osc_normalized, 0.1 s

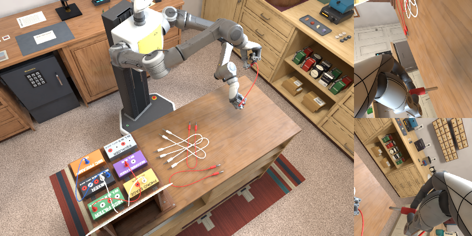R 739 -1 451, 42 -15 -89, 33 94 0, 2, tips 18 38 122, 19 63 124, 7 49 69, -11 46 61. L 772 42 115, 84 16 -52, -13 99 9, 0, tips 18 -39 121, 19 -63 124, 7 -47 71, -11 -44 63. Base. Camera 937 -914 1288, -31 46 -83, 82 58 2

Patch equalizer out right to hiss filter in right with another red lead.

[0.006, -0.104, -0.098, -0.009, -0.045, 0.095, 0.99, 0.006, 0.007, 0.000, 0.006, -0.007, 0.001, 0.000, 0.000, 0.000, 0.000, 0.006, -0.007, -0.058, -0.015, 0.066, -0.014, 0.014, 0.046, 1.00, 0.000, 0.000, 0.000, 0.000, 0.000, 0.000, 0.000, 0.000, 0.000, 0.000, 0.000, 0.000, 0.000, 0.000, 0.000]
